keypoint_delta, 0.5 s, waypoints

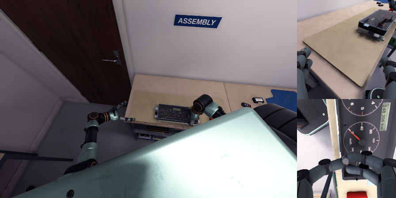R 276 743 272, 0 100 1, 12 -1 99, 4, tips 0 -13 129, 12 10 131, -12 6 130. L -143 750 335, 79 42 45, 49 0 -87, 126, tips 0 75 145, 12 -74 147, -12 -74 147. Base. Head -20 60. Camera 828, 0 87 50, 100 0 0

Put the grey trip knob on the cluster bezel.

R445507509502501502501501493t500502499i500497498m500500500 L499500500500500501500501501t500500500 B500500500 E500500
